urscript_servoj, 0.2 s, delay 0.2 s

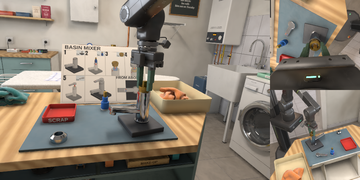R joints 16 34 83 0 63 -94, 518 -203 162, 0 0 -100, -98 21 0, 37. Torso joints 469. Camera 199 318 330, 54 -79 -29, -81 -58 6
servoj([0.2829, 0.5894, 1.4540, -0.0071, 1.0994, -1.6385])
rq_move(169)
set_torso([0.469])

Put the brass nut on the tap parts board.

servoj([0.2844, 0.5853, 1.4524, -0.0023, 1.1069, -2.4235])
rq_move(191)
